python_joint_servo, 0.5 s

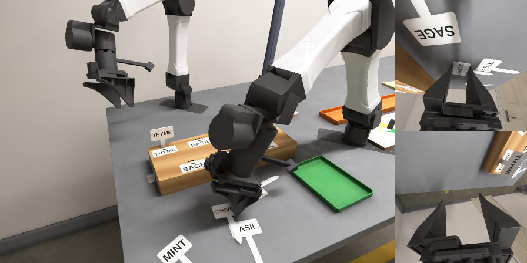R joints -19 -7 113 55 68 2, 338 -327 975, 40 25 -88, 22 91 36, 75. L joints 29 31 90 35 81 -21, 458 71 864, 28 -33 -90, 78 63 1, 34. Camera 801 178 1273, -74 -42 -53, -47 88 -4
right.servo_j([-0.329, -0.126, 1.971, 0.967, 1.192, 0.038])
right.gripper.move(0.075)
left.servo_j([0.500, 0.547, 1.571, 0.606, 1.418, -0.364])
left.gripper.move(0.034)

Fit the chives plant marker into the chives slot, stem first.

left.servo_j([0.500, 0.542, 1.557, 0.644, 1.428, -0.363])
left.gripper.move(0.024)
